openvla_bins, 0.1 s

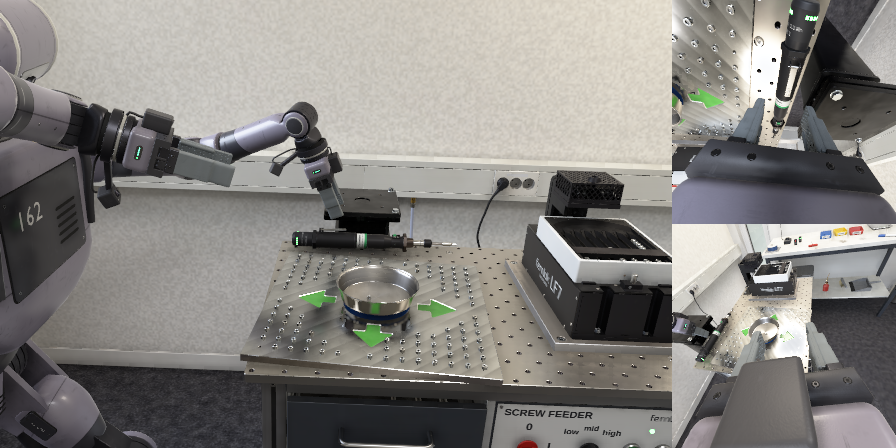R -154 -76 784, 92 25 31, 22 34 -91, 60. L 0 -39 1271, 35 84 42, 3 -45 89, 52. Camera 526, 3 -93 -36

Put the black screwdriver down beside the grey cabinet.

128 128 128 128 128 128 163 123 117 121 128 128 128 142
